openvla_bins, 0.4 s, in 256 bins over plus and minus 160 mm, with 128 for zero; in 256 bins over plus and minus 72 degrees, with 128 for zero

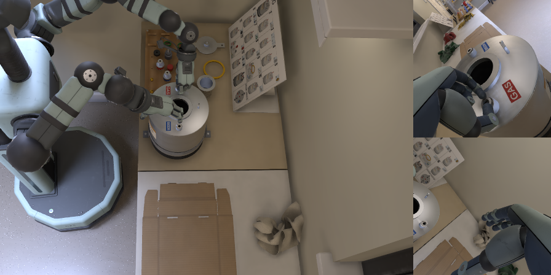R -127 -62 1149, -9 40 91, 99 -10 14, 81, tips 13 -10 103, 18 89 104, 3 90 105, -11 90 102. L -98 -175 1451, -26 42 87, -20 -91 38, 4, tips 15 -26 90, 16 -50 92, 6 -37 57, -8 -35 51. Base. Camera 2264, 9 -40 -91

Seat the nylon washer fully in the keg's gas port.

128 128 128 128 128 128 255 128 128 128 128 128 128 128 128 128 128 128 128 127 127 129 128 128 128 0 128 128 128 128 128 128 128 128 128 128 128 128 128 128 128
